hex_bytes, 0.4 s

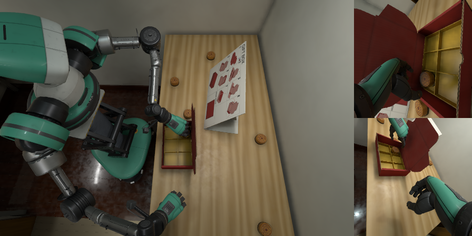R -52 829 -18, 1 100 0, 67 0 74, 20, tips 15 29 124, 21 64 125, 4 64 125, -13 65 122, -27 67 109. L 1 888 326, 33 89 31, -72 2 70, 41, tips 15 -9 125, 15 -85 125, 6 -44 74, -10 -41 63, -21 -39 58. Base. Camera 1758, -3 92 40, 100 3 0

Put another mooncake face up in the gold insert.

800800800800800800CAF8008008008008008008008008008008008008008008007549707087AF8B75D07EA8098418008007BC80080080080080180D8177FC80681E800800800
